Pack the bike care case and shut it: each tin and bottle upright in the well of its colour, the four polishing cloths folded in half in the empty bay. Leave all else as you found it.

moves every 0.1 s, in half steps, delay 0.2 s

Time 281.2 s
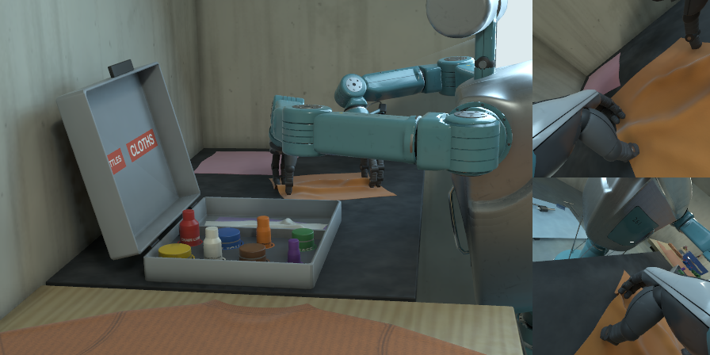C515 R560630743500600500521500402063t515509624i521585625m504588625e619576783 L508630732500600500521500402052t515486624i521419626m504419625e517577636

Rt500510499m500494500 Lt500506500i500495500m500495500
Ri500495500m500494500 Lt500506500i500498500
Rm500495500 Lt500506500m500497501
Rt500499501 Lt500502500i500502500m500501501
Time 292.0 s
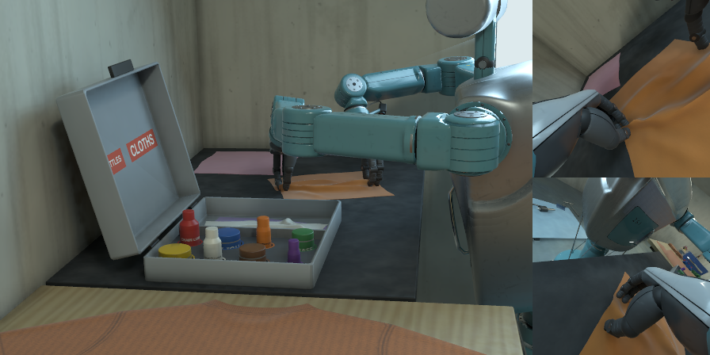C515 R560629743500600500521500402045t515517625i521577625m504576625e619576783 L509630732500600501521501402000t516457622i521443624m504444624e517577636

Rt501514498i500491499m500495499
Rt501520496i499488498m500494499
Rt501519496i500490498m500494499
Rt501511498i500494499m500495499
Rt500501500i500498500m500496500
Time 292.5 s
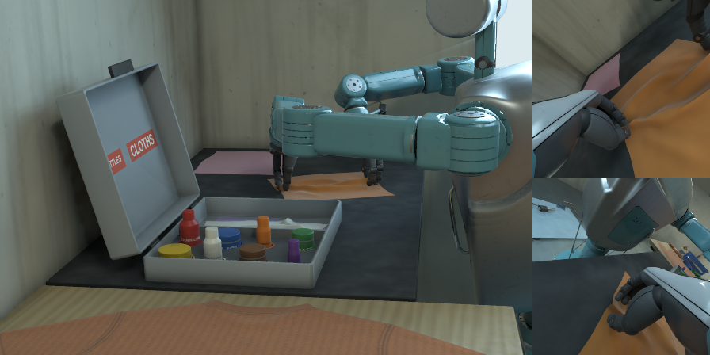C515 R560630742500600500521500402019t516534622i521565623m504570624e619576783 L509630732500600501521501402000t516457622i521443624m504445624e517577636

Rt500497501i500501501m500498500
Rt499492502i500504501m500501501
Rt499489503i500507502m500503501
Rt499489502i500507501
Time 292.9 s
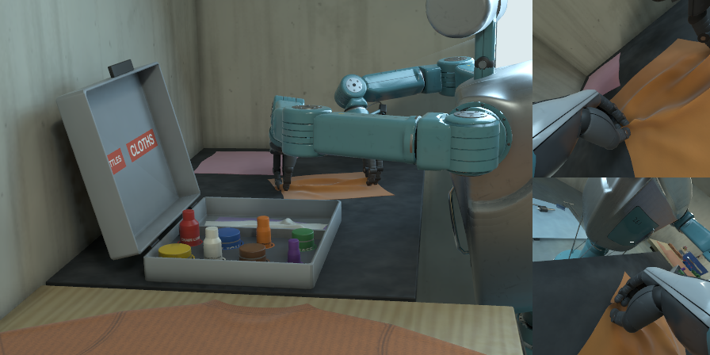C515 R560630742500600499521499402017t516534622i521564624m504567624e619576783 L509630732500600501521501402000t516456622i521443624m504445624e517577636

Rt500490502i500506501m500503501
Rt500491502i500505501
Rt500492501
Rt500493501
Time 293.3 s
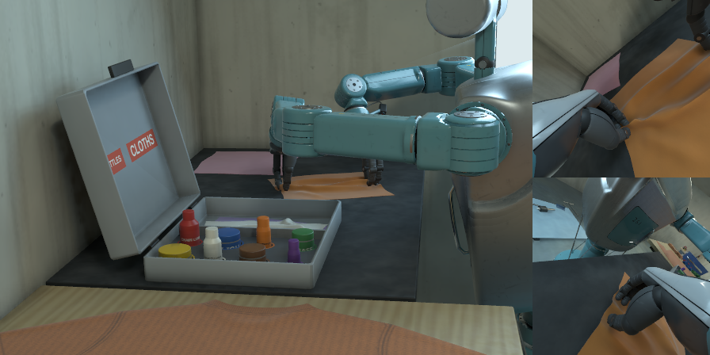C515 R560629742500600499521499402031t515525624i521571625m504571625e619576783 L509630732500600501521501402000t516456622i521443624m504445624e517577636

Rt500498500i500498500m500498500
Rt500501500m500499500
Rt500507499i500495499m500498499
Rt501512498i500492498m500497499
Rt501518495i500488497m500495498
Rt502518495i500490497m500494498
Rt501511497m500495499
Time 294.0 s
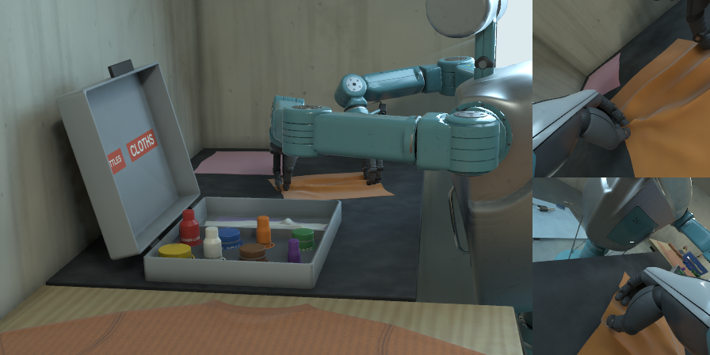C515 R560630743500600500521500402022t515530623i521565624m504568625e619576783 L509630732500600501521501402000t516456622i521443624m504445624e517577636

Rt500502500i500499500m500498500
Rt499496502i500502501m500500501
Rt499494503i500503502
Rt499485504i500508503m500504502
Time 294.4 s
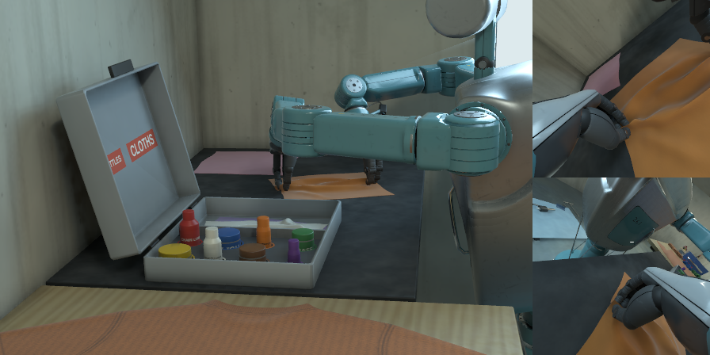C515 R560630742500600499521499402005t516542621i521559623m504563623e619576783 L509630732500600501521501402000t516456622i521443624m504445624e517577636

hold
Rt499488502i500507501
Rt499491501i500505501
Rt499492501i501504501m500501500
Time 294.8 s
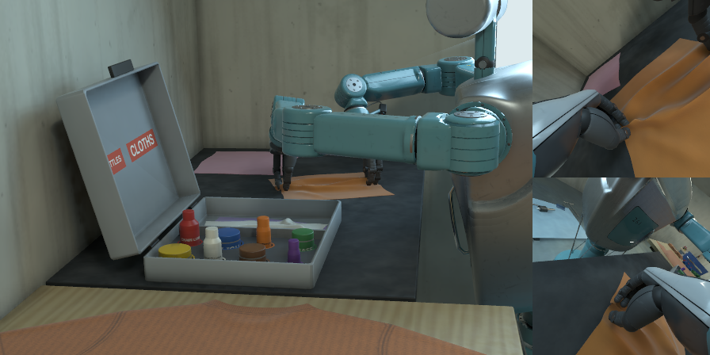C515 R560630742500600499521499402021t515530624i521565625m504566625e619576783 L509630732500600501521501402000t516456622i521443624m504445624e517577636

hold
Rt500494501i501503500
hold
Ri500502500
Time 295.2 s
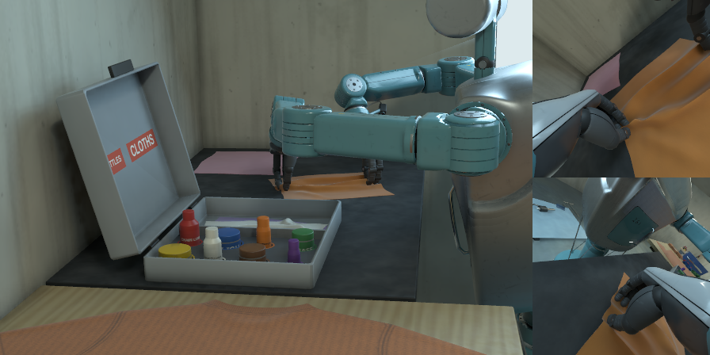C515 R560629742500600499521499402027t515526624i521568626m504567625e619576783 L509630732500600501521501402000t516456622i521443624m504445624e517577636

hold
Ri499498500
Rt500503500i500495500m500496500
Rt500505500i500494500
hold
Rt501507499i500495499
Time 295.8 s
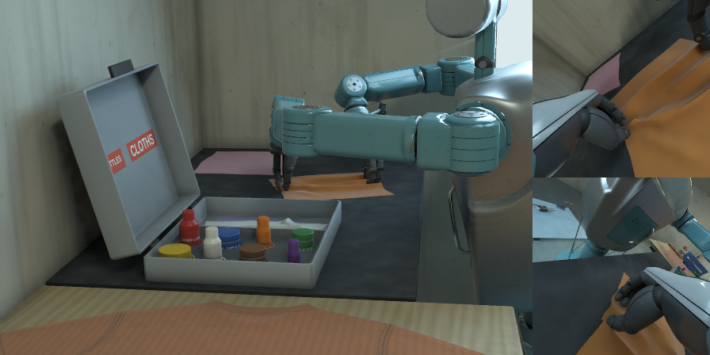C515 R560629742500600499521499402025t515526624i521567626m504565625e619576783 L509630732500600501521501402000t516456622i521443624m504445624e517577636

Rt501515496i499491497m500496498
Rt502520494i499488496m500494498
Rt502518494m500494498
Ri500494498m500496499
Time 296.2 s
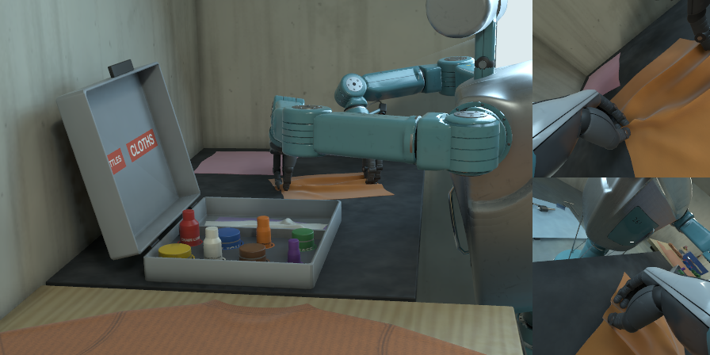C515 R560630743500600500521500402010t515535623i521559624m504561624e619576783 L509630732500600501521501402000t516456622i521443624m504445624e517577636

Ri500494498m500497499
Rt501508497
Rt501509497m500498500
Ri499493498m500498500
hold
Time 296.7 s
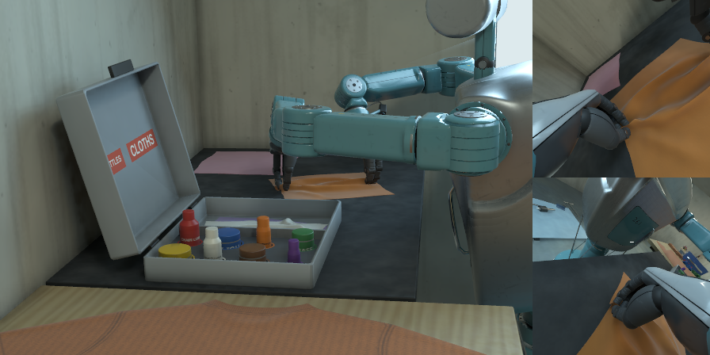C515 R560630742500600499521499402000t516542621i521555623m504555623e619576783 L509630732500600501521501402000t516456622i521443624m504445624e517577636

Rt501510497i499492498m500498500
Ri500491497m500498500
Rt501511496
Rt501512495i500490496m500497499
R500500500 L500500500
R500496500 L500496500
R500492500 L500492500
R500488500i499490497 L500488500
R500488500 L500488500
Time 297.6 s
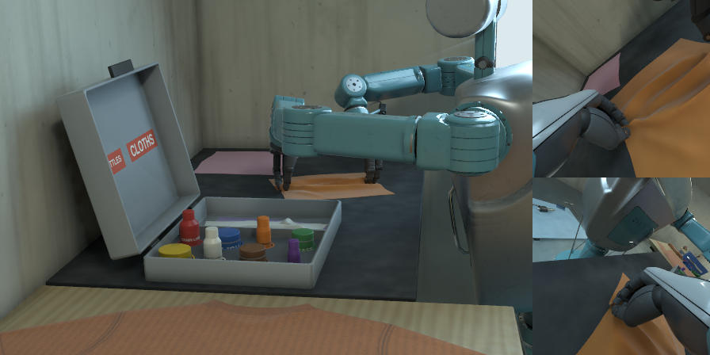C515 R560629742500600499521499402000t516543622i521555624m504553623e619576783 L509629732500600500521501402000t516456622i521443624m504445624e517577636

hold
Rt502512495i499490496m500497499
hold
Rt502513495
